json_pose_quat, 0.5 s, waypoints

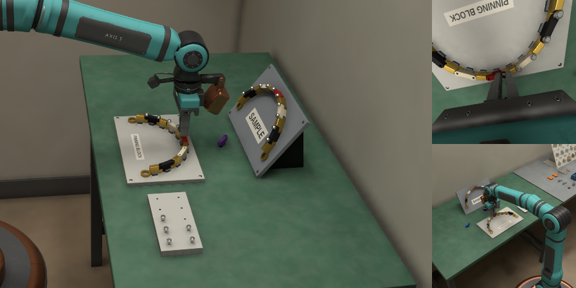R 645 158 47, 0 0 -100, -28 96 0, 10. Camera 738 -1435 1027, 0 84 -54, 99 6 9
{"arm": {"position": [0.645, 0.158, 0.047], "rotation": [0.001, 0.140, -0.990, 0.001], "gripper": 0.010}}

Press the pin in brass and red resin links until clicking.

{"arm": {"position": [0.645, 0.158, 0.052], "gripper": 0.000}}
